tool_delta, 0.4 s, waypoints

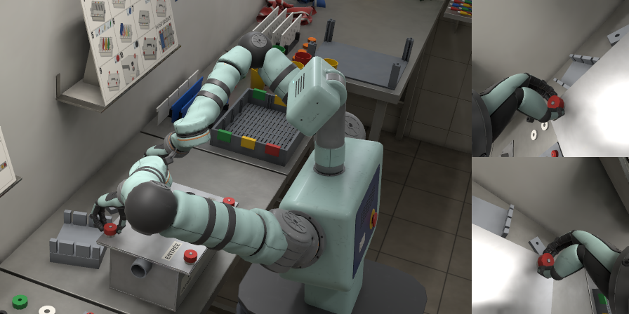R -86 1096 1632, 0 100 -1, -76 0 65, 24, tips 12 20 104, 20 56 105, 5 58 105. L -167 1096 1420, 0 100 0, 94 0 -35, 24, tips 15 -21 105, 20 -56 106, 5 -57 106. Base. Camera 1256, 6 53 85, 99 -11 0

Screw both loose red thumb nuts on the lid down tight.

R500500500500499482507t500496500i500504500m500504500 L500499500500501484510t497506500i499492500m500494500 B500500500
